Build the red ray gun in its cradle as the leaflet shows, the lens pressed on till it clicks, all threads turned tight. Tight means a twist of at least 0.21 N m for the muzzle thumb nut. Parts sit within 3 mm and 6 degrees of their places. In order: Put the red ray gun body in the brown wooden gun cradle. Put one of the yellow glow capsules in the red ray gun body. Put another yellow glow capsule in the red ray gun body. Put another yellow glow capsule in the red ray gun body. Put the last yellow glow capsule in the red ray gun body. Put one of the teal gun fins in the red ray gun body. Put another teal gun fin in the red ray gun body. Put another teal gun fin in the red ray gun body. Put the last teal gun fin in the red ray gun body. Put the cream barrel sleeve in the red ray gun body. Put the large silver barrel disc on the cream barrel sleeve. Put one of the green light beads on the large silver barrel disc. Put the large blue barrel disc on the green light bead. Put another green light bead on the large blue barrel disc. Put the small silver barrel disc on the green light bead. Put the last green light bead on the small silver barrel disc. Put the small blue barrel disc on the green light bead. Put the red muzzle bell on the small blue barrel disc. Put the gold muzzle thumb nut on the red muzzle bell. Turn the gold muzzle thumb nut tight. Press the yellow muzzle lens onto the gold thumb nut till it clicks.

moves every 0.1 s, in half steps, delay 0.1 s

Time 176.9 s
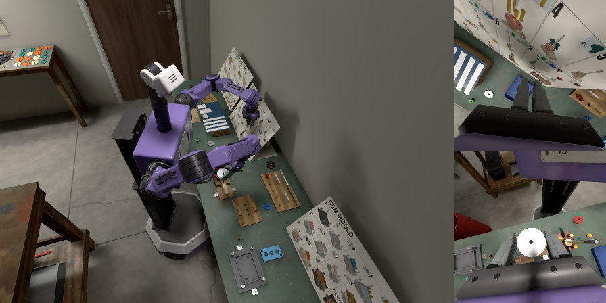C551 R499729409442581492488501599057e478649358 L541744498507599507569500428013e484712555

R492480608502562501500e493490532
R494500590502550501500
R497506573502540501500
R498508549503528499500
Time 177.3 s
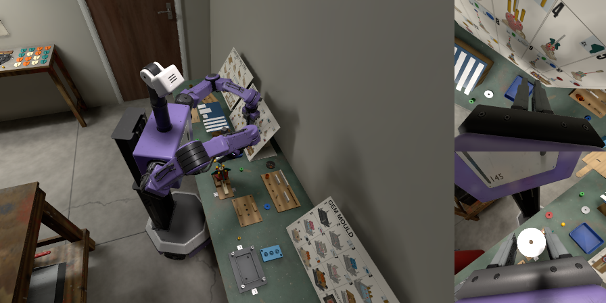C551 R498725426443581511521501598057e478647362 L541744498507599507569500428013e484712555

R498506532501520498500
R498504518
hold
hold
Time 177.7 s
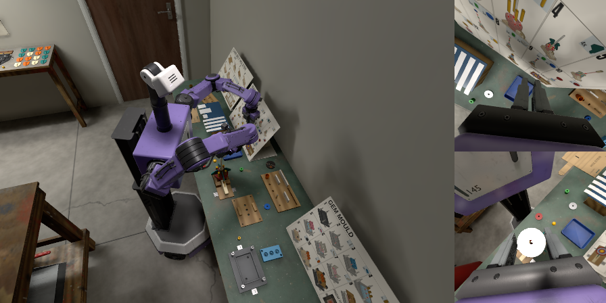C551 R497727433445581520535501594057e477647365 L541744498507599507569500428013e484712555

hold
hold
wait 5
R500502500
R500506500
